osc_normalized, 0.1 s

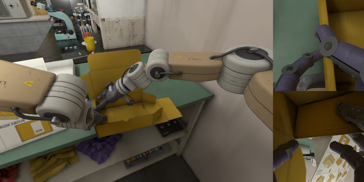R 521 67 99, 26 72 -65, -94 34 0, 50, tips 0 -41 146, 0 26 147. L 479 88 42, 57 1 -82, 2 -100 0, 5, tips 0 23 145, 0 2 146. Base. Head -12 38. Camera 120 -17 462, 77 -16 -62, -21 -98 0

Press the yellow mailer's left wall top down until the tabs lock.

[0.000, 0.000, 0.000, 0.000, 0.000, 0.000, 0.55, 0.000, 0.022, 0.000, 0.000, -0.022, 0.000, 0.000, 0.000, 0.000, 0.000, 0.000, 0.000, 1.00, 0.000, 0.000, 0.000, 0.000, 0.000, 0.000, 0.000, 0.000, 0.000, 0.000, 0.000]
